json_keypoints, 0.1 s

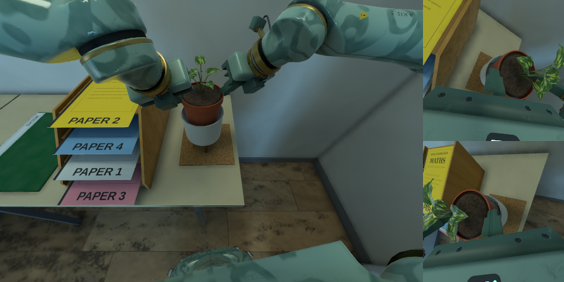R 548 -108 224, 46 42 -78, 34 -90 -29, 0. L 526 23 231, 59 -19 -78, 1 -97 24, 0. Base. Head -10 53. Camera 208 -13 455, 60 -10 -80, -17 -99 0
{"right": {"points": [492.6, -158.4, 317.6, 544.7, -98.7, 227.0, 551.5, -116.6, 221.3]}, "left": {"points": [454.4, 45.4, 324.8, 525.9, 12.9, 233.4, 525.7, 32.3, 228.5]}, "base": [0.0, 0.0, 0.000], "head": [-0.169, 0.921]}

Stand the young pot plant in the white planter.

{"right": {"points": [491.1, -153.5, 294.7, 541.7, -90.4, 205.5, 549.0, -108.2, 199.3]}, "left": {"points": [454.6, 41.6, 302.8, 525.9, 5.2, 212.9, 526.3, 24.5, 207.6]}, "base": [0.0, -0.1, 0.000]}
